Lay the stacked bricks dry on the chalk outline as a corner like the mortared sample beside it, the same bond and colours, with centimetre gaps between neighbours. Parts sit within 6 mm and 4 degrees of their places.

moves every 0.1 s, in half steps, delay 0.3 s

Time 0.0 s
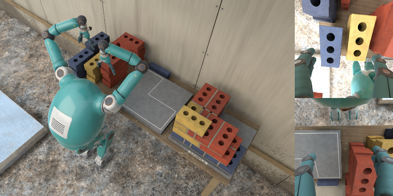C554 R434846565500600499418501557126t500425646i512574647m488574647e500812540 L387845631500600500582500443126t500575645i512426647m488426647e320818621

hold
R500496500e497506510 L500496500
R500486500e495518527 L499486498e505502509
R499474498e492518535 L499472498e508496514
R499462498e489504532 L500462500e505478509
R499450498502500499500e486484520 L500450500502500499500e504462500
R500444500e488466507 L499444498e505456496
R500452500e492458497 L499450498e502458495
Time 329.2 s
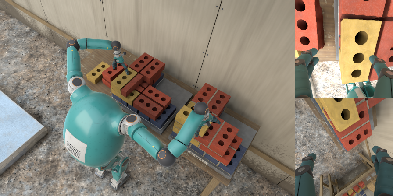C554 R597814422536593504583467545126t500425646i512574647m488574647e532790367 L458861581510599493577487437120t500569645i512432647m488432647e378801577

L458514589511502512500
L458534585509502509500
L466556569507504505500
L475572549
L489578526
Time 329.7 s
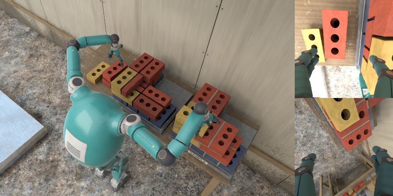C554 R597814422536593504583467545126t500425646i512574647m488574647e532790367 L445863606497600502576504435120t500569645i512432647m488432647e378801577

L496574509501500502500
L499554503
L500532500
L500512500
hold
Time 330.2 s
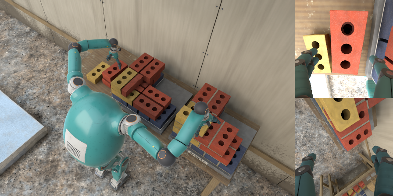C554 R597814422536593504583467545126t500425646i512574647m488574647e532790367 L441882616494600504574507434120t500569645i512432647m488432647e379809579

L502500499
hold
hold
hold
hold
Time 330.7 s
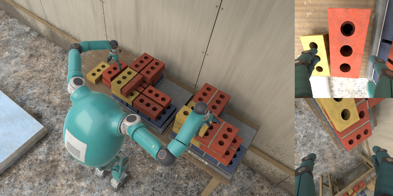C554 R597814422536593504583467545126t500425646i512574647m488574647e532790367 L441885616495600504574507434120t500569645i512432647m488432647e380811579

L501502502
hold
L500500500
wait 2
L500508500
L498520501
L498538501e503510501
L500554500e507516501
L502562499e507524501
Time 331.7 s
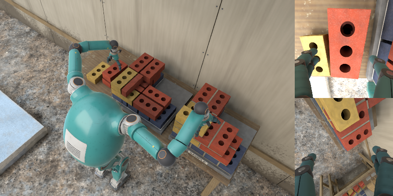C554 R597814422536593504583467545126t500425646i512574647m488574647e532790367 L441886616495600504574507434120t500569645i512432647m488432647e380812579

L500558500e507524501
L499546498
L500524500
L500512500
hold
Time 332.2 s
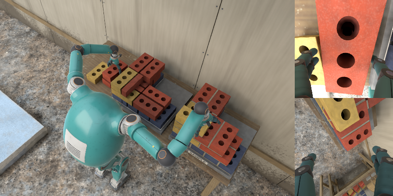C554 R597814422535593504583467545126t500425646i512574647m488574647e532789367 L441900616495600504574507434120t500569645i512432647m488432647e382817580

L500500500
hold
Lt500495500i500504500m500504500
Lt500494500i500505500m500505500
hold
Lt500497500i500504500m500504500
Lt500503500i500504500m500504500
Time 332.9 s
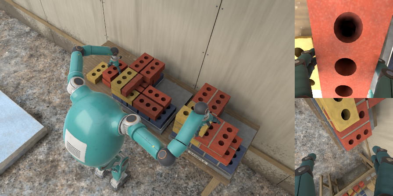C554 R597814422536593504583467545126t500425646i512574647m488574647e532789367 L441903616495600504575507434116t500567645i512434647m488434647e383819580

Li500504500m500504500
Li500504500m500504500
Li500504500m500504500
Li500504500m500504500
Li500504500m500504500
Li500505500m500505500
Li500505500m500505500
Li500505500m500505500
Lt500495500i500501500m500501500
Lt500481502i500510501m500510501
Lt500468501i500521500m500521500
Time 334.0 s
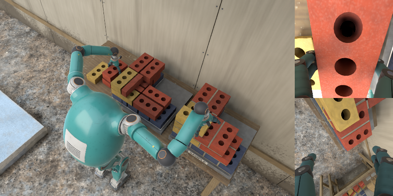C554 R597814422536593504583467545126t500425646i512574647m488574647e532789367 L441903616495600504575507434104t500567645i512447647m488447647e383819580

Lt500460499i500530498m500530498
L500494500
L498490501t500461498i500533497m500533497
L498486501
L498482501501500497500
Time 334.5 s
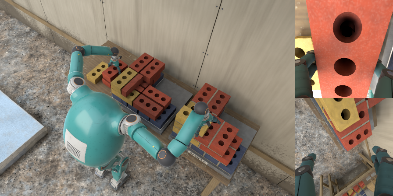C554 R597814422535593504583467545126t500425646i512574647m488574647e532789367 L441903616495600505574507434096t500561646i512447647m488448647e383819580

L499478503
L501474502
L504472503t500460497i500530497m500531497
L504470500
L504468498
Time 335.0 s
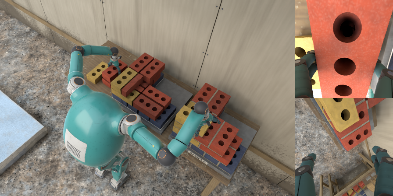C554 R597814423536593504583467545126t500425646i512574647m488574647e532790367 L440903616494600505574507434096t500561646i512448647m488448647e382818580

L504450498
L504442498
L501442497
L498446496
L500440500
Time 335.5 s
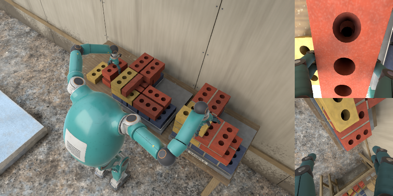C554 R597813423536593504583467545126t500425646i512574647m488574647e532790367 L441896616495600505575507434096t500560645i512447647m488447647e381816580

L504436498
L503436496
L501438497
L502438499
L501438497
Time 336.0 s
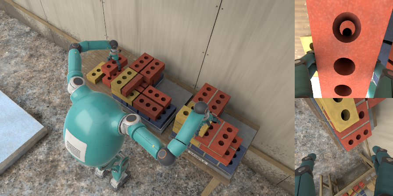C554 R597814423536593504583467545126t500425646i512574647m488574647e532789367 L441884616495600505574507434096t500560645i512447647m488447647e379811579

L501436497
L501436497
L502436499
L501438497
L501438497e503476496
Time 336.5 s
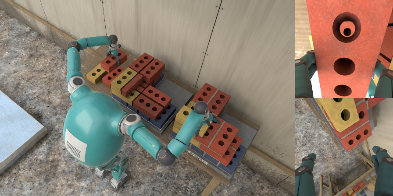C554 R597814423536593504583467545126t500425646i512574647m488574647e532789367 L441871616495600505574507434096t500560645i512447647m488447647e378806578

L501440497e503478496
L503442496e503482496
L509448486e505482497
L520458474e508486498
L540470450e518486500
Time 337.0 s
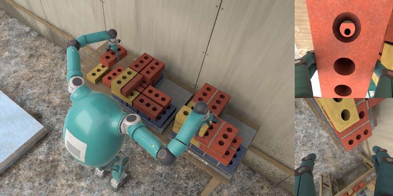C554 R597814423535593504583467545126t500425646i512574647m488574647e532790367 L440858616495600505574507434096t500560645i512447647m488447647e378801577

L556474431500498500500e525486501
L566482414e535488502
L567486412500498500500e545492504
L570484412499498498500e548490502
L570486412499496498500e555492501
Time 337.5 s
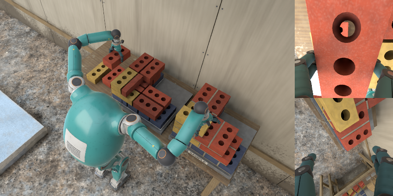C554 R597814423535593504583467545126t500425646i512574647m488574647e532789367 L450853604495600505575507434096t500560645i512447647m488447647e382798577

L569486411e560490498
L567484412e565490496
L569484411500498500500e570486491
L569486411e577488488
L568484413499498498500e577488483
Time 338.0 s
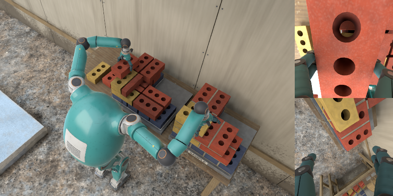C554 R597814423536593504583467545126t500425646i512574647m488574647e532789367 L469853581495600505577507436096t500560645i512447647m488447647e396797578

L568486413499498498500e578490478
L567486412499498498500e582490471
L566488414499498498500e580492468
L563498418499498498500e577496465
L556504429e570504466
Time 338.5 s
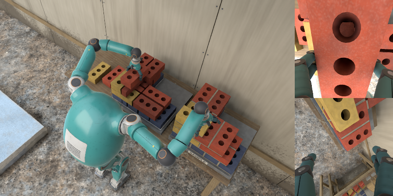C554 R597814423536593504583467545126t500425646i512574647m488574647e532790367 L488853557495600505578507438096t500560645i512447647m488447647e417796574

L538502451502498499500e547500474
L518500473e524500485
L504492491e506496495
Le497494499
L498486501499500498500
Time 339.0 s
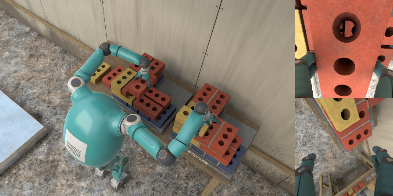C554 R597814422535593504583467545126t500425646i512574647m488574647e532790367 L502857539494600505579508439096t500560645i512447647m488447647e436797566

hold
hold
hold
hold
L498484496
hold
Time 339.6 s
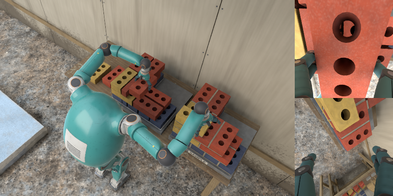C554 R597814423535593504583467545126t500425646i512574647m488574647e532789367 L503857539495600504579507439096t500560645i512447647m488447647e437797565

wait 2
L499494498
L500504500503500501500
L499518498
L499528498
L499534498e504518503
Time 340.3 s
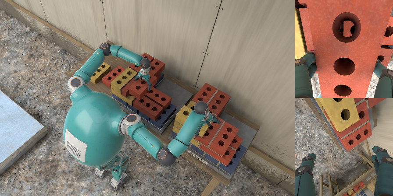C554 R597814423535593504583467545126t500425646i512574647m488574647e532789367 L502857539495600504579507439096t500560645i512447647m488447647e437797565

L499536498e504518503
L499534498e504520503
L499532498e504518500
L499520498e504514500
L499508498e502504499
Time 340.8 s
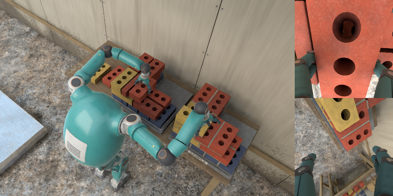C554 R597814423535593504583467545126t500425646i512574647m488574647e532790367 L502869539494600506579508439096t500560645i512447647m488447647e438803566

L499498498e502498499
Le500496500
Le500496500
hold
L497500499t500471500i500524499m500524499
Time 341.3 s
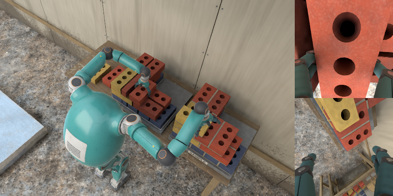C554 R597814423536593504583467545126t500425646i512574647m488574647e532789367 L503877539494600506579508439096t500560645i512447647m488447647e439807566

L497500499500500500500t500490501i500508500m500508500
Lt500501500i500499500m500499500
Lt500502500i500498500m500498500
Lt500503500i500497500m500497500
Lt500503500i500496500m500496500
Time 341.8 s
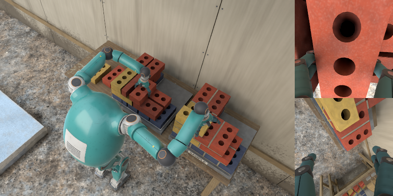C554 R597814422536593504583467545126t500425646i512574647m488574647e532789367 L502877539495600506579508439097t500561645i512447647m488447647e439807566

Lt500504500i500493500m500493500
L500500500t500502500
Lt500499501
Lm500498500
L500496500i500499500
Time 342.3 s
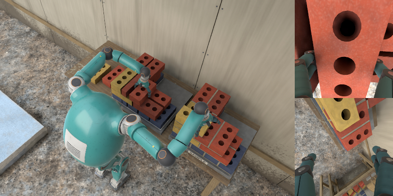C554 R597814422535593504583467545126t500425646i512574647m488574647e532789367 L502877539494600505579508439107t500566645i512441647m488442647e439807566

L500484500t500499500
L500468500
L502462499503500505500
L502466499508500512500
L497476504509500513500
L493486508509500513500e514478484
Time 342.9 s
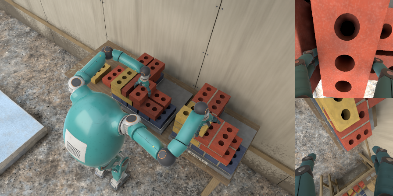C554 R597814422535593504583467545126t500425646i512574647m488574647e532790367 L502874539494600506579508439110t500564646i512437647m488437647e439805566

L486494512e502484495
L482498514e488496508
L484500513t500494502
Lt500489503
Lt500485504
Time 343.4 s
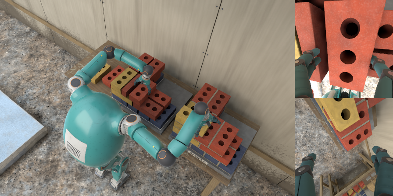C554 R597814422535593504583467545126t500425646i512574647m488574647e532789367 L501868540485598512578519440115t500570644i512437647m488437647e442800562

L492500506t500483504
Lt500481504
L491500509t500479504
Lt500478504
Lt500478504
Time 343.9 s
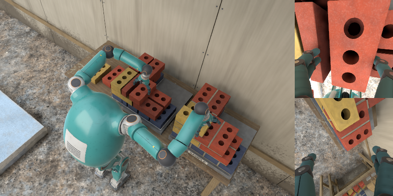C554 R597814422535593504583467545126t500425646i512574647m488574647e532790367 L500868541485598512578519440119t500574643i512437647m488437647e441800564

L491500509t500478504
Lt500479503
Lt500479503
L490500507
hold
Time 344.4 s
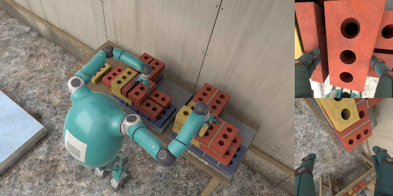C554 R597814422535593504583467545126t500425646i512574647m488574647e532790367 L500868541485598512578519440113t500567645i512437647m488437647e441800564

Lt500482502
L503498501
L512496494
L510496493t500488501
Lt500493501
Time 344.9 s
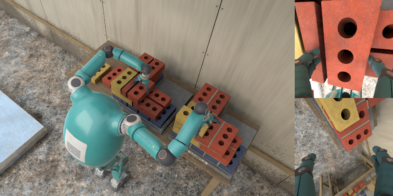C554 R597814422535593504583467545126t500425646i512574647m488574647e532790367 L499868541485598512578519440107t500561646i512437647m488437647e440800564

Lt500498500
Lt500501500
L498498501t500505500i500497500m500497500
L498488501t500510500i500495500m500495500
L497476504t500512500
L489460517t500511499
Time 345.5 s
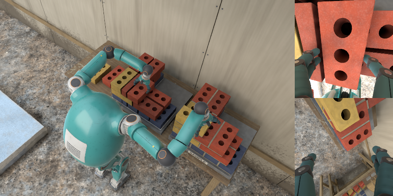C554 R597814422535593504583467545126t500425646i512574647m488574647e532790367 L501868540484598512578520440100t500554647i512437647m488437647e442800563

L473452534499500498500t500507498
L452466556496500497500
L438486572495502494500
L429496581494502492500
L428498584494502492500
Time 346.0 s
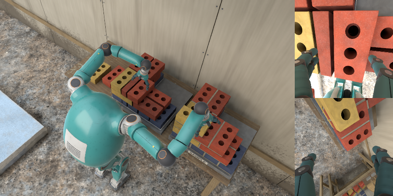C554 R597814422535593504583467545126t500425646i512574647m488574647e532790367 L497859545485598512578519440119t500568646i512432647m488432647e438796565

L428500584495500494500e398502530
L430500583495500494500e403500521
L430500583495502496500
L429502586496502497500
L431498585
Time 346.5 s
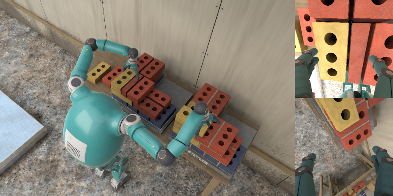C554 R597814422536593504583466545126t500425646i512574647m488574647e532790367 L477858568493600506578510438120t500569645i512432647m488432647e411797576

L430500583
L430500583
L430500583500502500500
L430510583e452502493
L435526579e461508495
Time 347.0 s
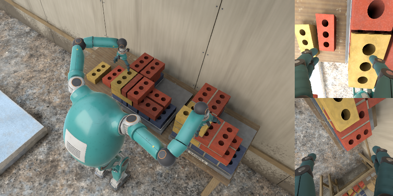C554 R597814422536593504583467545126t500425646i512574647m488574647e532790367 L458858591495600504578507437120t500569645i512432647m488432647e389798578

L446550566e472520499
L459574551502502499500e480526501
L476584528
L489590510
L499590503
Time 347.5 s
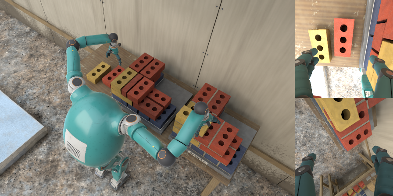C554 R597814422536593504583466545126t500425646i512574647m488574647e532790367 L441866611495600504577506437120t500569645i512432647m488432647e377801577

L502588499
L502586499
L500580500
L499558498
L500534500
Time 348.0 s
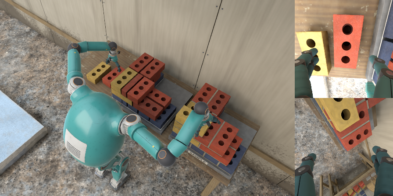C554 R597814422535593504583467545126t500425646i512574647m488574647e532790367 L439890613495600504577506436120t500569645i512432647m488432647e378811579

hold
L500502500
hold
L500500500
hold
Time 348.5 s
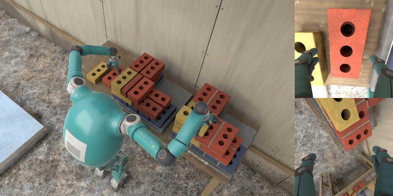C554 R597814422536593504583467545126t500425646i512574647m488574647e532790367 L439901614495600504577506436120t500569645i512432647m488432647e380817579

hold
hold
L501502502
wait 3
L501508497501500502500
L501520497
L499538498
L500554500e514520502
L500560500
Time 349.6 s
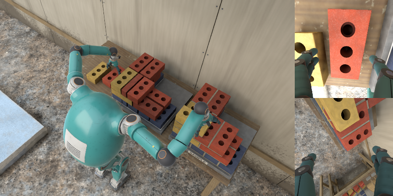C554 R597814422536593504583467545126t500425646i512574647m488574647e532790367 L439902614495600505577507436120t500569645i512432647m488432647e380818580

L500558500
L497544499
L500526500
hold
L500502500
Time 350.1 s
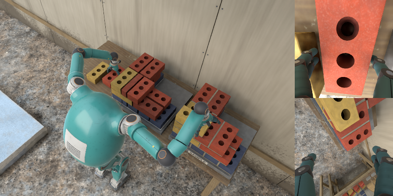C554 R597814422536593504583467545126t500425646i512574647m488574647e532789367 L439916613494600504577507436120t500569645i512432647m488432647e384824580

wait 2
L500500500t500494500i500504500m500504500
hold
Li500504500m500504500
Lt500498500i500504500m500504500
Lt500503500i500504500m500504500
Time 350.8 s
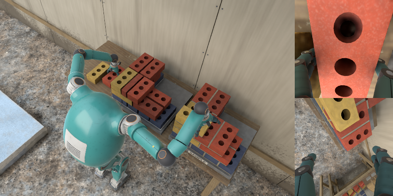C554 R597814422536593504583467545126t500425646i512574647m488574647e532789367 L439919613495600505577507436118t500568646i512433647m488433647e384826580

L500500500
Li500504500m500504500
Li500504500m500504500
Li500504500
Li500504500m500504500
Li500504500m500504500
Li500504500m500504500
Li500504500m500504500
Li500504500m500504500
Lt500495500i500501500m500500499
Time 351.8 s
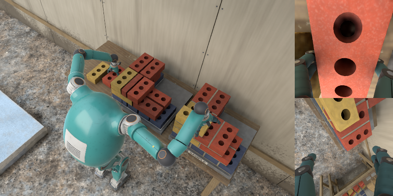C554 R597814422536593504583467545126t500425646i512574647m488574647e532789367 L439919613495600505577507436104t500567645i512446647m488446647e384826580

Lt500481502i500510501m500510501
Lt500468501i500521500m500520500
Lt500460499i500530498m500530498
L500496500t500463499i500530498m500530498
L498492501t500461498i500533497m500532497
L498488501
L500484500m500532497
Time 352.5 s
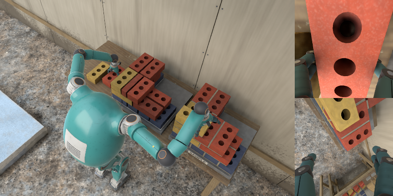C554 R597814422536593504583467545126t500425646i512574647m488574647e532789367 L439920613494600505577507436097t500561646i512447647m488447647e385826580

L500480500
L501476502
L502472504t500460497i500530497m500530497
L505470502
L504470500
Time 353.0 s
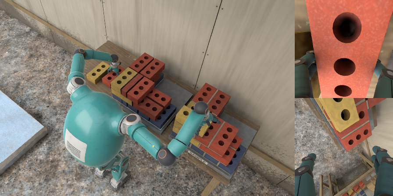C554 R597814423536593504583467545126t500425646i512574647m488574647e532790367 L439919613494600504576508436096t500561646i512447647m488448647e384826580

L504456498
L502450499
L501448497
L501448497
L501442497
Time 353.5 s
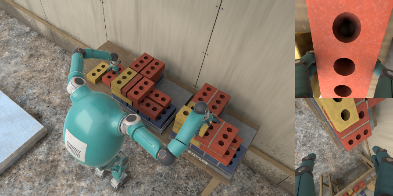C554 R597814423536593504583467545126t500425646i512574647m488574647e532790367 L439915614494600505577507436096t500560646i512447647m488447647e383823580

L502440499
L501440497
L501440497
L502438499
L502438499
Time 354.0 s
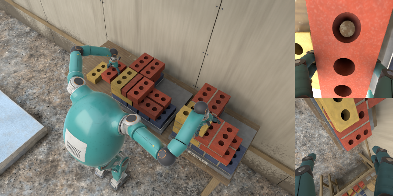C554 R597814423536593504583467545126t500425646i512574647m488574647e532789367 L439903614494600505577507436096t500560646i512447647m488447647e380818580

L503438496
L499438498
L501440497
L504440498
L503438496e502478499
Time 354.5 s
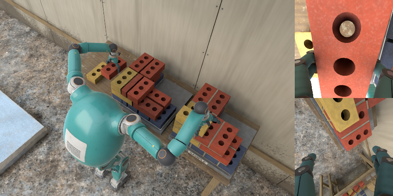C554 R597814423536593504583467545126t500425646i512574647m488574647e532789367 L439890614494600505577507436096t500560646i512447647m488447647e378812579

L502436499e498474496
L501438497e498476496
L501438497e501478497
L501440497e501480497
L502438499e500476496
